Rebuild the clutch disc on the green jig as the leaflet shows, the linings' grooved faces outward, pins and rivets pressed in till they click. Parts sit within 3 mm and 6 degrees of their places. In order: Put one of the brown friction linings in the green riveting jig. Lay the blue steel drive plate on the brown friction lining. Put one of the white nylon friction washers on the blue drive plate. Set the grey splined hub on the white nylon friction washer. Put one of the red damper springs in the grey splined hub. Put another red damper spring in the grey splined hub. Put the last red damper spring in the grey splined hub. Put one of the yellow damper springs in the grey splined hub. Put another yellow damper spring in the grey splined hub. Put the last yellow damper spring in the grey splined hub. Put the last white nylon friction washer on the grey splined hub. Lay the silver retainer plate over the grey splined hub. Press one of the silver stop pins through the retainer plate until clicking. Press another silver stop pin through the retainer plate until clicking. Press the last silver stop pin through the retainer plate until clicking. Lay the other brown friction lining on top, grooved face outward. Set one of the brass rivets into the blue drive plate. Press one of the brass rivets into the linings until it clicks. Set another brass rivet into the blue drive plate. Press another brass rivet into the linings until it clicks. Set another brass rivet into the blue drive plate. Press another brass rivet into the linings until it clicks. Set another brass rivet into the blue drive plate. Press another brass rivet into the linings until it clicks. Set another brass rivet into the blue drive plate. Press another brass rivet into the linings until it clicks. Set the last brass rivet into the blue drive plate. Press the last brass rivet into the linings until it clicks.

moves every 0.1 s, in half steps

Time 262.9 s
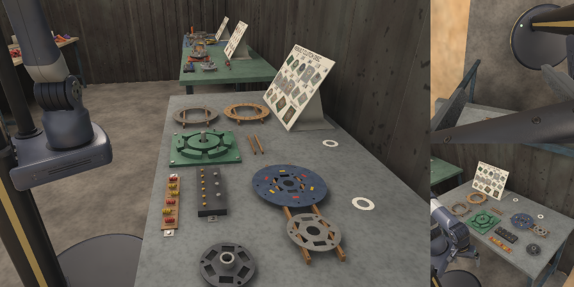C527 R375550370500600500444500583110e374473453

R501500501
B501498496
B503494485
B507488470
B510482457
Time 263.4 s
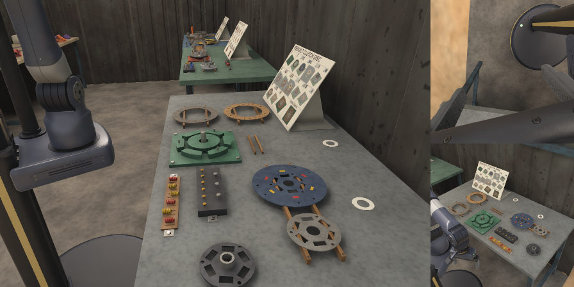C527 R373550368500600500447500585110e376473451

B512476445
B513472436
B514470431
B515470429
B514470429
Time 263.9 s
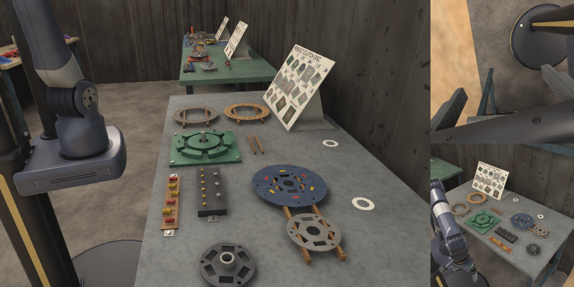C527 R364550359500600500470500595110e386473439

B513472433
B513474439
B511479450
B508485463
B505490477
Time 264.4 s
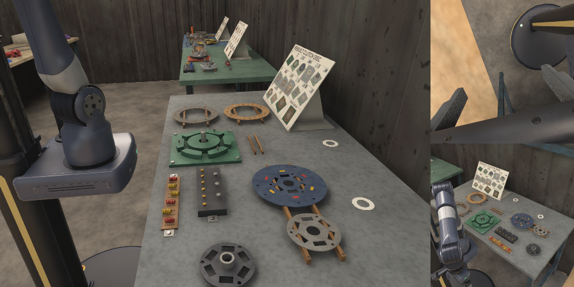C527 R353550353500600500491500600110e392473427

R500498503 B502496491
hold
hold
hold
hold
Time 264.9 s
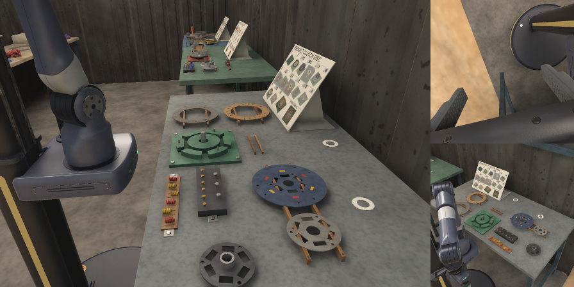C527 R353550353500600500492500600110e393473426

R517502506500500500460
R538508513500500500460
R564512522500500500460
R583516527500500500460
R596520532500500500460
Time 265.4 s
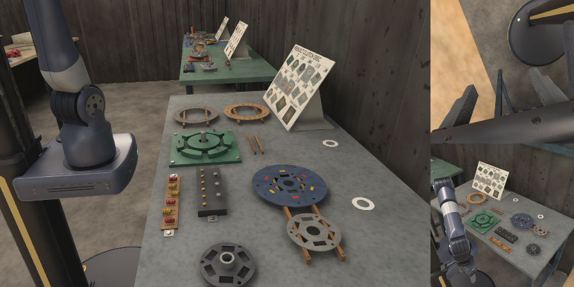C527 R368553358500600500492500600073e398471432

R600520533
R602520532
R602522532
R600522533
R600520533
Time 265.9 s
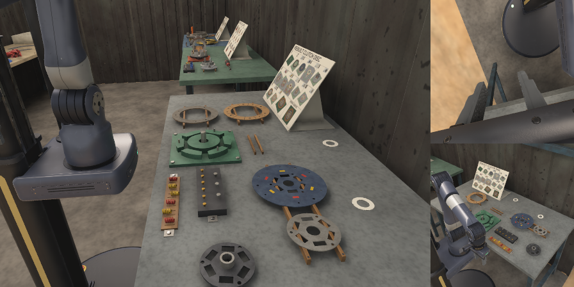C527 R396559366499600500492500600046e402471445

R603520533
R602520532
R600522533
R602522534
R600520536
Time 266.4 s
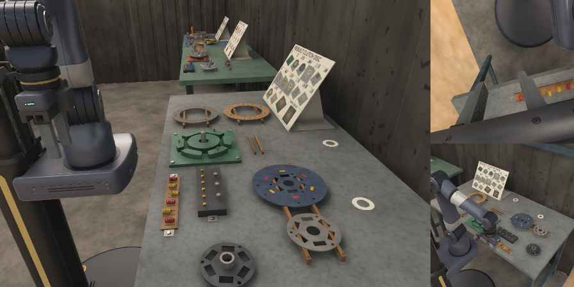C527 R423565376499600500492500600046e400471450

R597522539
R597524544
R592524550
R589524556
R585524563
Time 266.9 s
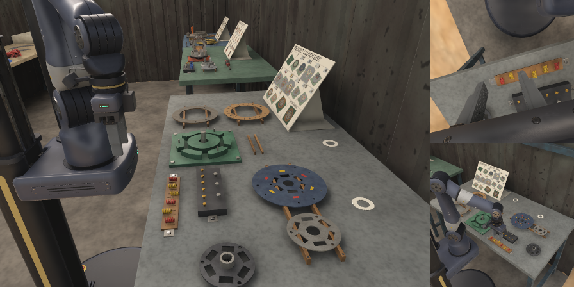C527 R449571390499600499492500600046e399471446

R580524570
R572524575
R565526582
R559526585
R550526591
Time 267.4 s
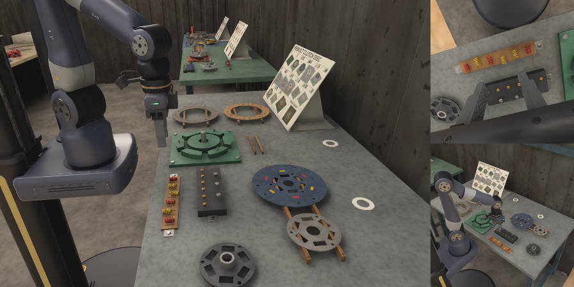C527 R466578412499600499491501600046e403471442

R542524596
R533522599
R528524602
R519524602
R514522605
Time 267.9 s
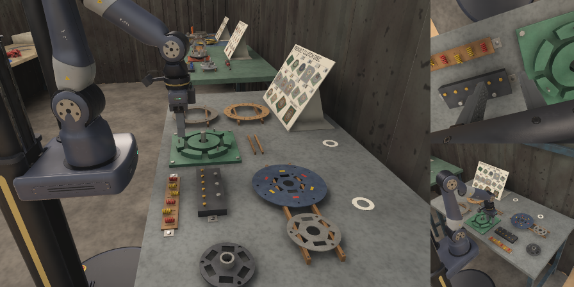C527 R474584437500600499491501600046e409471442

R507520606
R502520605
R498520606
R498520606
R498520606
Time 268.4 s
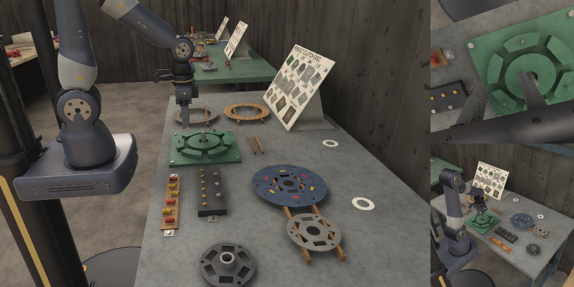C527 R473591469500600499491501600046e416472447

R497520607
R498518606
R498518606
R498520609
R498520609
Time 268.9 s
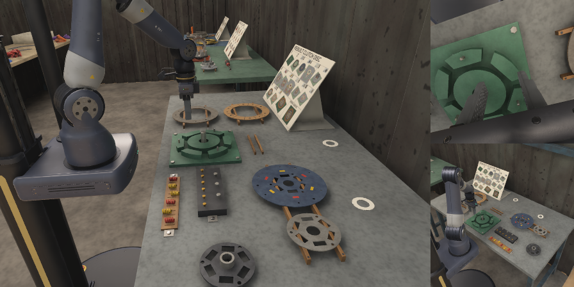C527 R472596499500600499491501600046e425475460

R497520607
R498518606
R498518600
R497518593
R498512572
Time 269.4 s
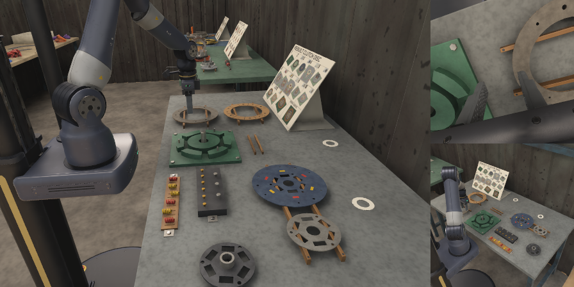C527 R471601526500600499491501600046e431483477

R500506545
R501504521
hold
R500498500
hold
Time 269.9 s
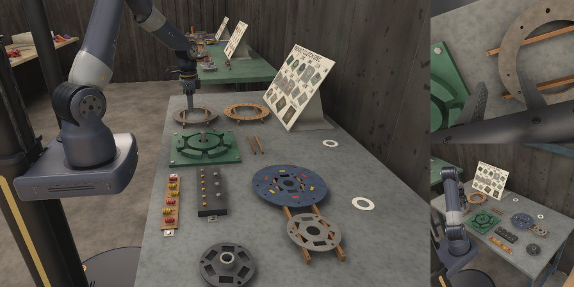C527 R471602531500600500491500600046e432485481

hold
hold
R499498496
hold
hold
R500500497
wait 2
R511502506500506500500
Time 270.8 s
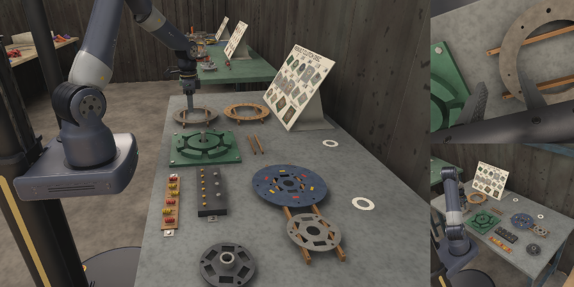C527 R471602530500600500491500600046e432485481

R521508516500510500500
R517516511
R507522504
R501524499
R499526499
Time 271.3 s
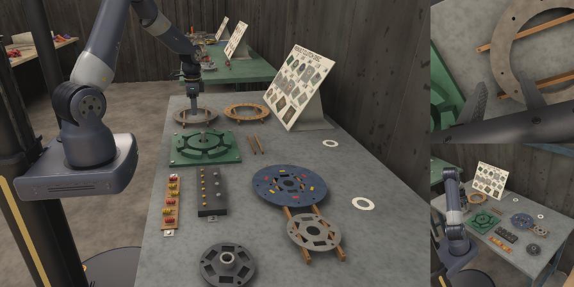C527 R475607533500600500496500600046e436489485

R499524499
R499524499
R500526497
R500524497
R499524499
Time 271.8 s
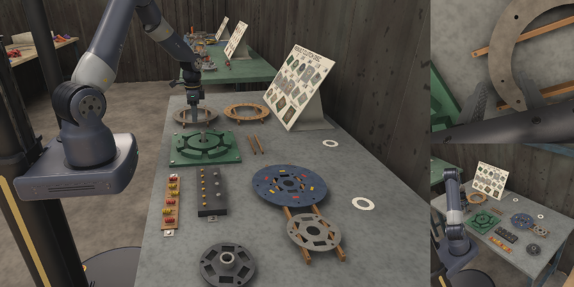C527 R475614533500600500496500600046e439492488

R499520499
R499512499
hold
hold
R500498497500502500478
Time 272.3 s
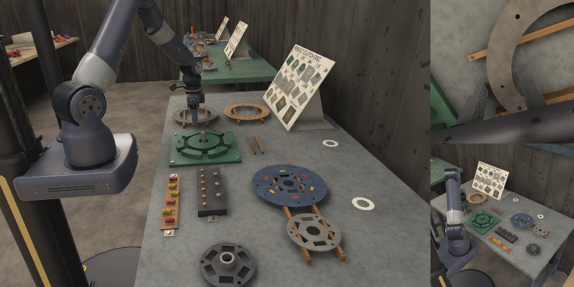C527 R474618533500600500496500600046e440493490

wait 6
R499498499500500500504
hold
hold
hold
hold
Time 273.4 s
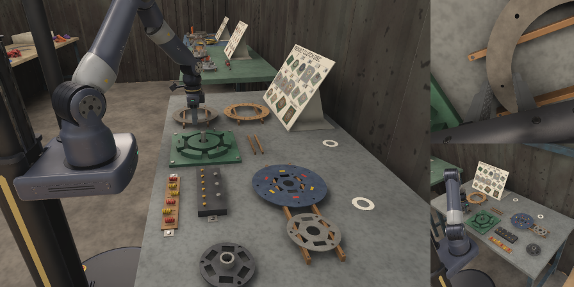C527 R475617533500600500497500600031e440493490

R499484499
R500466497
R500440494
R500424486
R503436455
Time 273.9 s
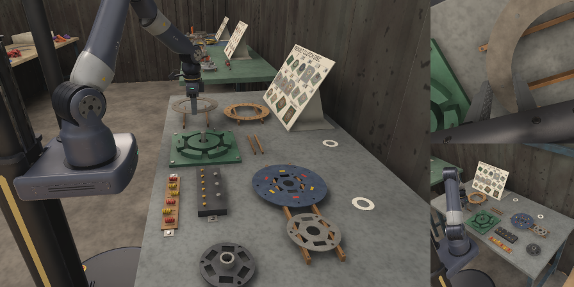C527 R475604530500600500497500600031e436488484

R507462422
R510482405501500501500
R512494401
R512498398
R510498400
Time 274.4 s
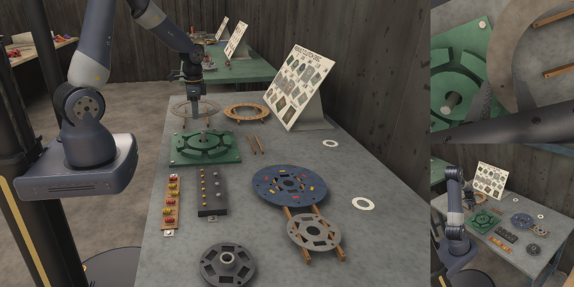C527 R478601504500600500496499600031e433480469

R512500398
R512500398
R512498398
R510498400
R510500400
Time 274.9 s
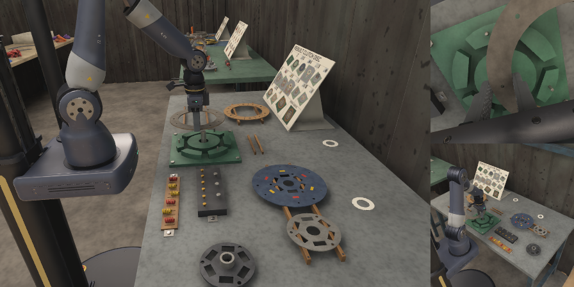C527 R481601477499600501496499600031e432477456

R512502401
R510512411
R509524424
R506530452
R503530480
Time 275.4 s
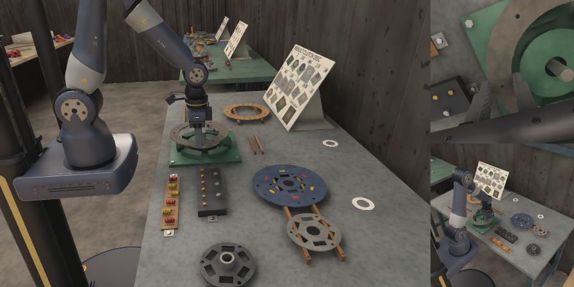C527 R484606458499600500496500600031e435477449

R501520496
hold
hold
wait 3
R499498501
hold
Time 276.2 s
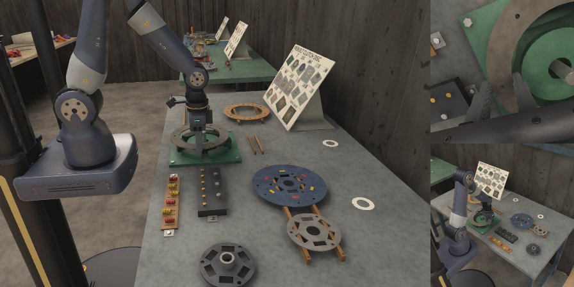C527 R484608458500600500496500600031e438478449

R497500500
hold
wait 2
R504500499501500499500
R508502500
R511502500
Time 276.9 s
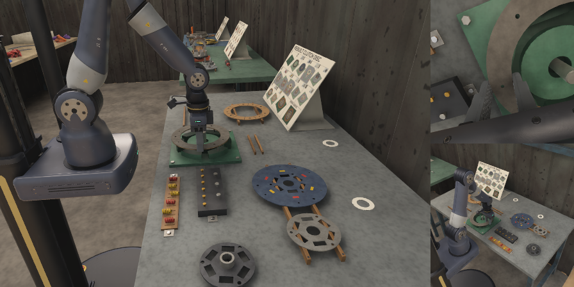C527 R485609458500600500496500600031e438479449

R511502500
R510502499
R507504499
R503508500
R500510500
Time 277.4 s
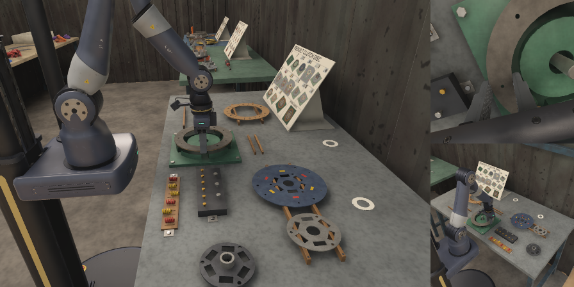C527 R487610458500600500496500600031e441480450

R500508500
R499508499
R499510499
R499510499
R499510499
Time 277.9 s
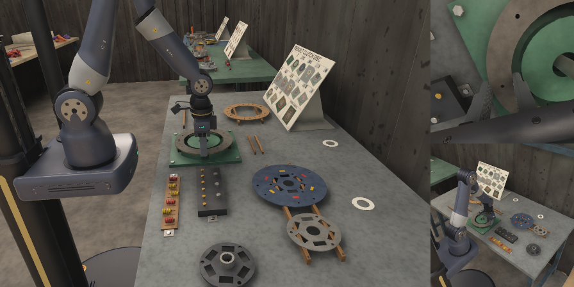C527 R487613458500600500496500600031e444481450

R500506500
hold
R499498499
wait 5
R499500499500500500510
R499500499500500500505
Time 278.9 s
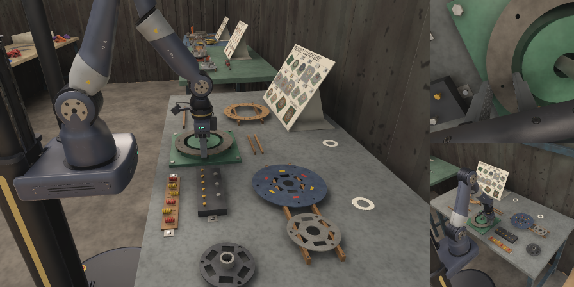C527 R487614458500600500496500600036e444482450

hold
hold
R500494500
R500480500
R503462497
R514444489
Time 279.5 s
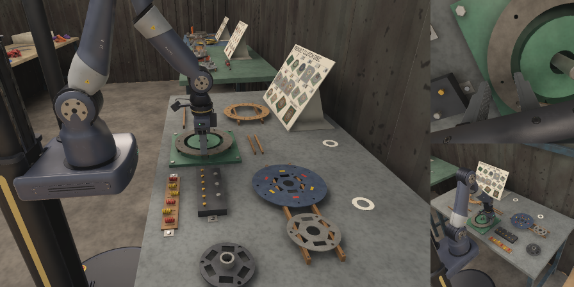C527 R487611458500600500496500600036e441480449

R533442476
R557464461500498500500
R574488449500498500530
R582498444500498500500
R581500442
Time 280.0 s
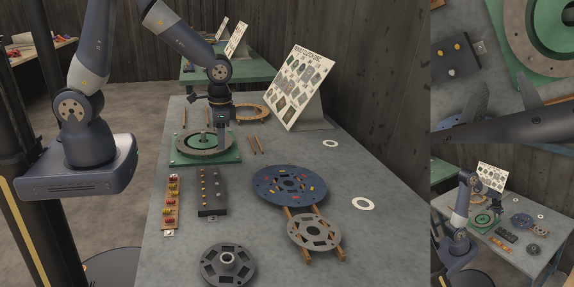C527 R504601447500600501495499600047e444481444

R581500442499498499500
R582498444499498499500
R581498445500498500500
R578500445500498500500
R579500444499498499500
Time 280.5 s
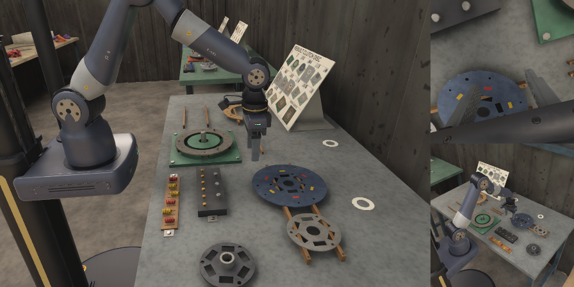C527 R524602433500600501493499600066e459491437

R581498445499498499500
R581500445
R571512449499498499500
R551538464
R530552479
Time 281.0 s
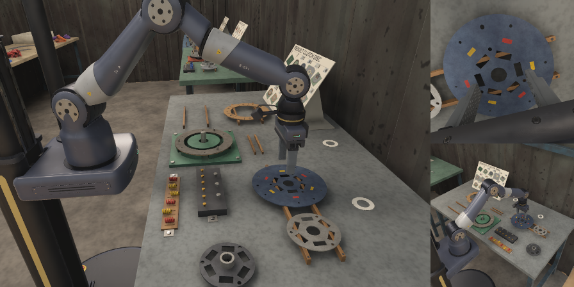C527 R546606418500600500491500600066e473505431

R513548490
R501530499
R499514501
hold
hold
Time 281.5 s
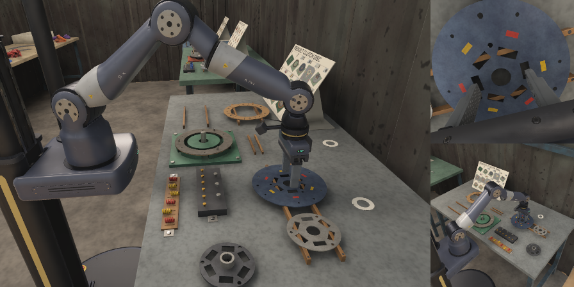C527 R548613417500600500491500600066e476510430

hold
hold
R497498500
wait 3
R497502500
R496506499
R496508499
R497510497
